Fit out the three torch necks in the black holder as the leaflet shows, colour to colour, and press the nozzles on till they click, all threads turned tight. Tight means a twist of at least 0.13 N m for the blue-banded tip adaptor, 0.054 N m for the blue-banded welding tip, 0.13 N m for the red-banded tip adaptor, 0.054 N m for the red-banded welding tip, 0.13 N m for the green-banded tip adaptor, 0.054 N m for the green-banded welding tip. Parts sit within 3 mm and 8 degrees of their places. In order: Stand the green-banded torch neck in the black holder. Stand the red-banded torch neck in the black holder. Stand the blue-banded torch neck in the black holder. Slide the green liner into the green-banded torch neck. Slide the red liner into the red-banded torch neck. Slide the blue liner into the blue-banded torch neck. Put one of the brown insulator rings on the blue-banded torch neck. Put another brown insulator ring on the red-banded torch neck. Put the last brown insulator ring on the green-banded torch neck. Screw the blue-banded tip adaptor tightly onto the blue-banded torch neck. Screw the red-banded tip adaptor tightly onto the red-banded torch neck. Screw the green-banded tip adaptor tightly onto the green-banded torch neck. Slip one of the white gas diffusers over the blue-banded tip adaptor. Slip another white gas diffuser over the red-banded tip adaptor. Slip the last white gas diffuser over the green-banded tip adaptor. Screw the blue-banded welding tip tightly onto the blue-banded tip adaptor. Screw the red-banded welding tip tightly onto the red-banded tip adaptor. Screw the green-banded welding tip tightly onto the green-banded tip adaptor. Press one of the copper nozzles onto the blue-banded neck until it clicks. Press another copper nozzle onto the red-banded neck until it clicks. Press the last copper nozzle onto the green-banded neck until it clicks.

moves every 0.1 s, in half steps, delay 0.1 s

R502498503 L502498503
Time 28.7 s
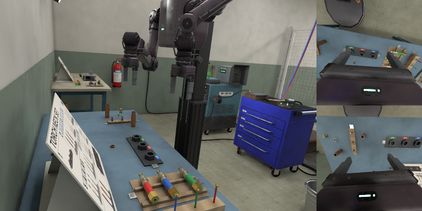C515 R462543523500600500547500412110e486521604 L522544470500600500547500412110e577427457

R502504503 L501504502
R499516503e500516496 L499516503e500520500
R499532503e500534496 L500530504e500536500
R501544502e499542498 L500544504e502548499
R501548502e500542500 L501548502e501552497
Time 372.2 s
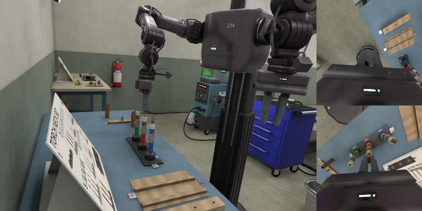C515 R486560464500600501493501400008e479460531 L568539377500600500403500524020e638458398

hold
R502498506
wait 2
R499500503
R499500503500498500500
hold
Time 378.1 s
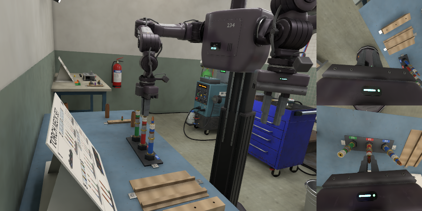C515 R486567464500600500555500416008e477474534 L569539377500600500403500524020e638458398

R499500503500492500500
R502498503500450500500
R502498503500406500500e504476488
R500498504500388500500
R499496503500386500500
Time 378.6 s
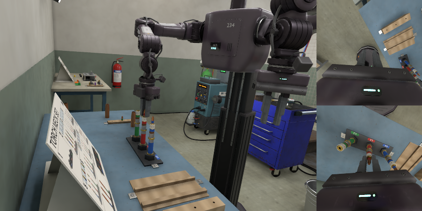C515 R486568465500600500582500442015e477472533 L568539377500600500403500524020e638458398

R501498502500386500500e504472488
R499498503500386500500
R499498503500386500500e510470482
R502498503500384500500
R500498504500384500500
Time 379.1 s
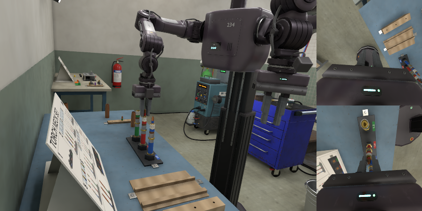C515 R486567464500600500589500546015e479464530 L568539377500600500403500524020e638458398

R500498504500386500500e513468483
R499498503500386500500
R499496503500386500500e509486487
R502498503500384500500e502498496
R500498504500384500500e501502497
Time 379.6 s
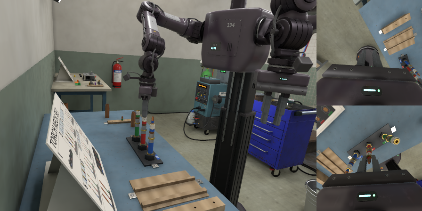C515 R486567464500600500498499600015e481456527 L568539377500600500403500524020e638458398

R499498503500386500500e501504497
R501498502499386498500
R501498502500384500500e502496496
R499498503500384500500e499506498
R500500504500386500500e499506498
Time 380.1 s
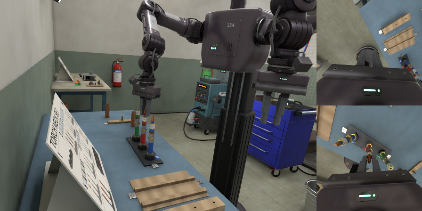C515 R486567464500600500410500543015e481455527 L568539377500600500403500524020e638458398

R499498503500386500500e502500496
R499498503500384500500e501504497
R501498502500384500500e499508498
R502498503500386500500e501502497
R500498504500394500484e503502493
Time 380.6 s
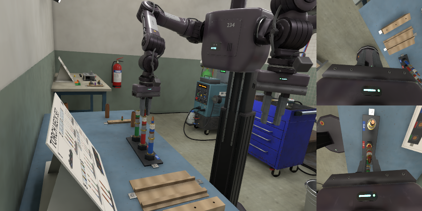C515 R486567464500600500421500438015e481456527 L568539377500600500403500524020e638458398

R499498503500434500500
R501498502499478498500
hold
R502500503500500500500
hold
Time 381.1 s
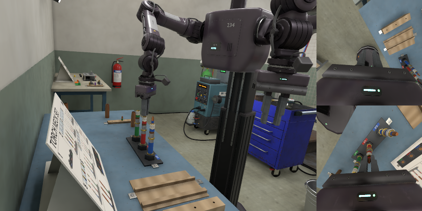C515 R486567464500600500462500408009e481455528 L568539377500600500403500524020e638458398

R500500504500508500500
R500500504500550500500
R499500503500594500500
R499500503500610500500
R500500504500614500500
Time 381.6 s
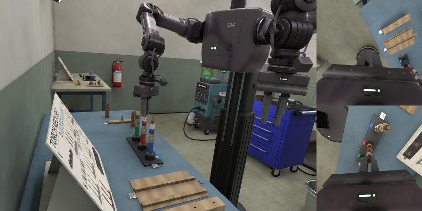C515 R486567464500600500431500428008e480458529 L569539377500600500403500524020e638458398

R502500503500616500500
R502500503500616500500
R500500504500614500500
R500498504500614500500
R500498504500616500500e499516498 Le492498498
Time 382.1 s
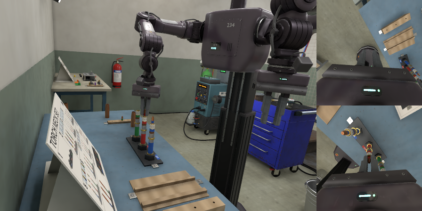C515 R486567464500600500404500529008e478468532 L568539377500600500403500524020e638458398

R501500502500616500500e503504493
R501500502500614500500e502498492
R502500503500614500500e501502494
R500500504500614500500e503498493 Le492500498
R500498504500616500500
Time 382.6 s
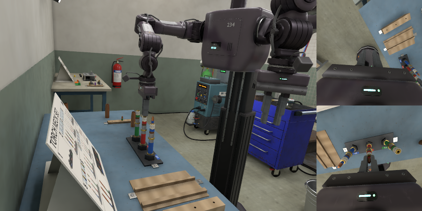C515 R486567464500600500483500599008e477469533 L569539377500600500403500524020e638458398

R500500504500616500500e503502493 Le492498498
R500500504500614500500e504496491 Le492498498
R500500504502614499500e502500492
R500500504502616499500e500506493
R502500503500616500500e502502492 Le492500498
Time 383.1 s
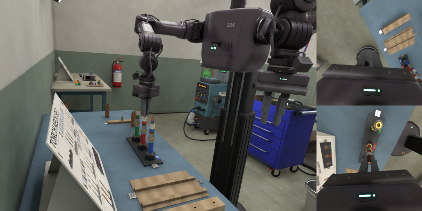C515 R486567464500600500580500559008e477469533 L568539377500600500403500524020e638458398

R502500503500614500500e504498491 Le492502498
R500500504502614499500e500504493
R500500504502616499500e501508494
R500500504500616500500e501508497
R502500503500606500500
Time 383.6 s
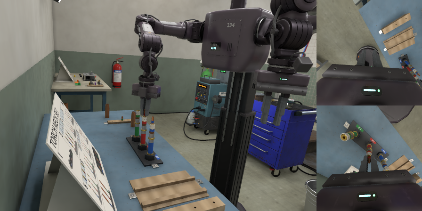C515 R486567464500600500589500454008e477470533 L568539377500600500403500524020e638458398

R502500503500566500500
Re502500492
R500498504500504500500
hold
hold
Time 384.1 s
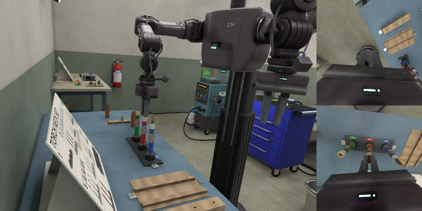C515 R486567464500600500555500416008e477471533 L568539377500600500403500524020e638457398

R499498503500500500510
R499500503500500500507
hold
hold
R501498502500490500500
R502498503500450500500
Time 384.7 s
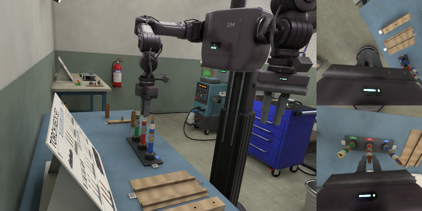C515 R486567465500600500554500416018e477471533 L568539377500600500403500524020e638458398

R502498503500408500500
R502498503500388500500e508472483
R499498503500386500500
R499498503500386500500
R501498502500384500500e510474482
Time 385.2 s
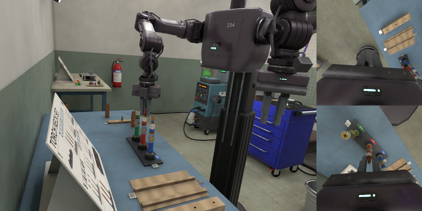C515 R486567464500600500598500482015e478466531 L568539377500600500403500524020e638458398

R500498504500384500500
R500498504500386500500e513468483
R501498502500386500500
R501498502500384500500
R500498504500384500500e505492492
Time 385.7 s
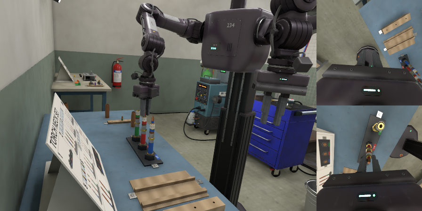C515 R486567464500600500560500580015e481457528 L568539377500600500403500524020e638458398

R500498504500386500500e499506498
R498500504500386500500e499508498
R499500503500384500500
R501498502500384500500e502498496
R501498502500386500500e498506501
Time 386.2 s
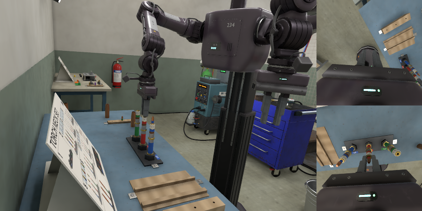C515 R486567465500600501455499589015e481455527 L568539377500600500403500524020e638458398

R500500504500386500500e501504497
R500498504499384498500e501502497
R501498502499384498500e498504501
R499500503500386500500e501506494
R499500503500386500500e503500493
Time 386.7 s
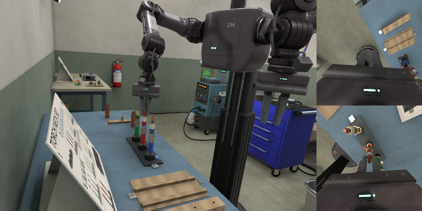C515 R486567464500600500400500500015e481456527 L568539377500600500403500524020e638458398

R501498502500384500500e501502497
R502498503500384500500e501504497
R500498504500394500484e501504497
R499498503500434500500
hold
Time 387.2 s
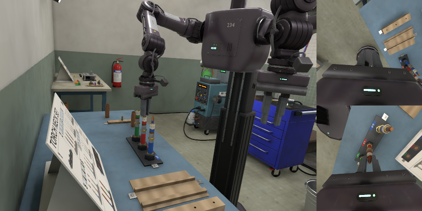C515 R486567464500600500453500412015e481456527 L568539377500600500403500524020e638458398

hold
hold
hold
R502498503499508498500
R502498503500548500500
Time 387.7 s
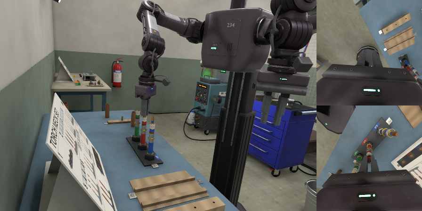C515 R486567464500600500461500408008e481455527 L568539377500600500403500524020e638458398

R502498503500592500500
R500498504500612500500
R500498504500614500500
R500498504500614500500
R500498504500616500500
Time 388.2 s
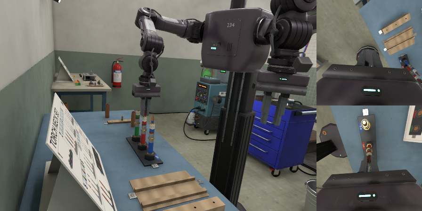C515 R486567464500600500403500474008e479462530 L568539377500600500403500524020e638458398

R502500503500616500500
R501500502500614500500e500526500
R499500503500614500500
R499500503500616500500e501510497
R502500503500616500500e500496493
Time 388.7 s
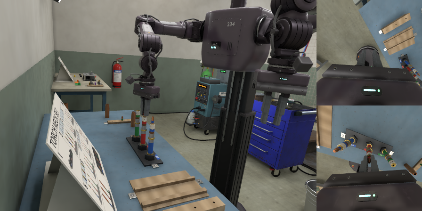C515 R486567464500600500434500575008e477470533 L569539377500600500403500524020e638457398

R502500503501614502500e502500492
R500500504501614502500e502498492
R500500504500616500500e500502496
R500500504500616500500e502500496
R500500504500614500500e503502493 Le492498498
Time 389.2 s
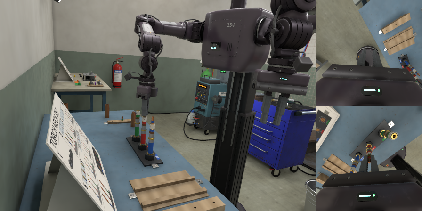C515 R486567464500600500538500593008e477470533 L568539377500600500403500524020e638458398

R500500504500614500500e502498492 Le492500498
R500500504500616500500
R502500503502616499500e500506493
R500500504502616499500e504496491
R500500504500614500500e504496491 Le492498498
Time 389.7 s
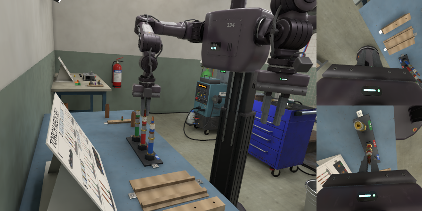C515 R486567464500600500600500508008e477470533 L568539377500600500403500524020e638458398

R502500503500614500500
R502500503500616500500
R500498504502608499500e501526502
R500498504501566497500
R502498503500522500500
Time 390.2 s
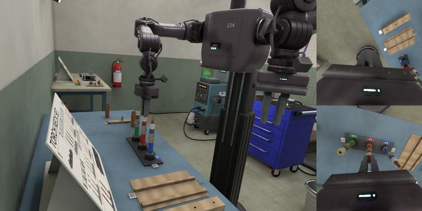C515 R486567464500600500556500417008e477474534 L568539377500600500403500524020e638458398

R502498503
R502498503500500500500
R500498504500500500510
R499498503500500500507
hold
hold
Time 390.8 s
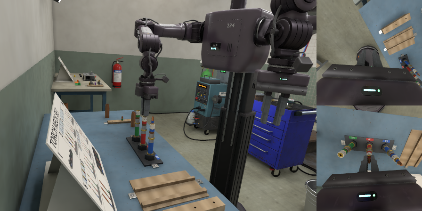C515 R486567464500600500555500416008e477474534 L568539377500600500403500524020e638458398

hold
R502500503
R502500503500492500500
R502500503500450500500e504484491
R499498503500408500500
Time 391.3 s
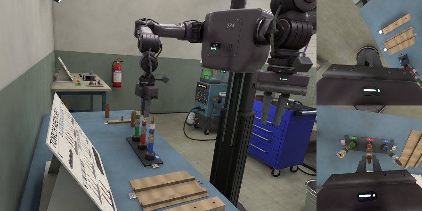C515 R486567464500600500557500418018e477474534 L568539377500600500403500524020e638458398

R499498503499388498500
R501498502500386500500
R501498502500386500500e506470484
R500498504500384500500
R499498503500384500500
